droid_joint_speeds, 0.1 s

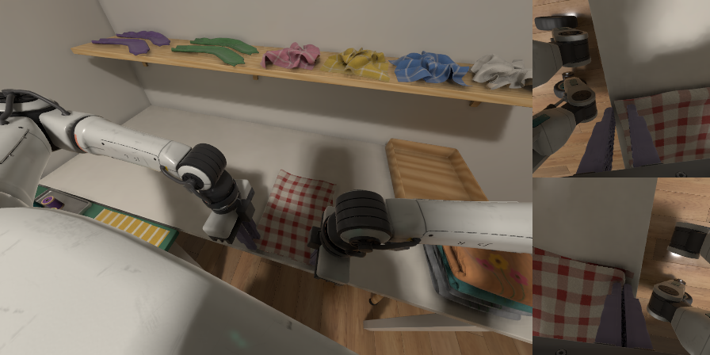R joints 88 20 -104 122 -104 77 8, 316 -28 805, 7 4 -100, -99 -12 -7, 2. L joints 83 60 -100 140 -103 66 -3, 290 135 821, 2 -29 -96, 99 12 -2, 18. Torso joints 314. Base. Head 24 49. Camera 141 32 1280, 60 26 -76, 41 -91 0

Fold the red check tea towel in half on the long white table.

[0.01, -0.01, 0.01, 0.02, 0.01, 0.02, 0.03, 0.88, 0.00, 0.00, 0.00, 0.00, 0.00, 0.00, 0.00, 0.86, 0.000, 0.000, 0.000, 0.00, 0.00, 0.00]
